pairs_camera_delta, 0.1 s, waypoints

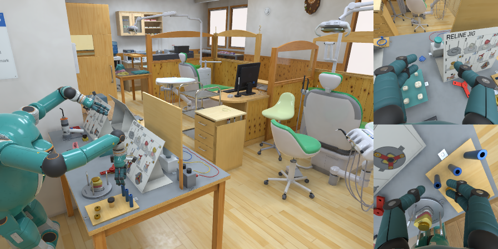R -323 280 1291, 2 94 34, -2 34 -94, 41, tips 0 -30 145, 12 29 146, -12 28 146. L -516 -79 1628, 81 47 36, 25 29 -92, 73, tips 0 46 145, 12 -45 147, -12 -44 147. Base. Camera 801, -1 -94 -35

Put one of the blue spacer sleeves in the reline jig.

R: position x=-3 y=+24 z=+7 rotation rx=+0.2 ry=+0.1 rz=-0.2 grip=-8 thumb thumb_x=+0 thumb_y=+4 thumb_z=+0 index index_x=+0 index_y=-5 index_z=+0 middle middle_x=+0 middle_y=-4 middle_z=+0 | L: position x=+0 y=+1 z=+0 grip=+1 thumb thumb_x=+0 thumb_y=+1 thumb_z=+0 index index_x=+0 index_y=-1 index_z=+0 middle middle_x=+0 middle_y=+0 middle_z=+0 | base forward=+0 left=+0 turn_left=+0.0
